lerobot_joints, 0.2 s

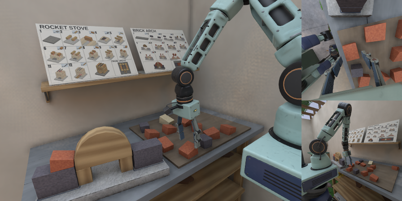R joints 23 35 47 132 -57 41 -23, 367 66 865, 2 -16 -99, 100 5 1, 74. Torso joints 366. Base. Camera -68 524 1222, 81 -51 -27, -54 -84 -5
{"j1.pos": 23.1, "j2.pos": 34.7, "j3.pos": 47.1, "j4.pos": 132.2, "j5.pos": -57.4, "j6.pos": 40.8, "j7.pos": -23.3, "grip.pos": 54, "t1.pos": 366.2, "forward.pos": 0.0, "left.pos": 0.0, "turn_left.pos": 0.0}

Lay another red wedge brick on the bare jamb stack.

{"j1.pos": 22.9, "j2.pos": 34.7, "j3.pos": 46.9, "j4.pos": 132.4, "j5.pos": -57.7, "j6.pos": 40.7, "j7.pos": -22.8, "grip.pos": 54, "t1.pos": 366.2, "forward.pos": 0.1, "left.pos": 0.0, "turn_left.pos": 0.0}
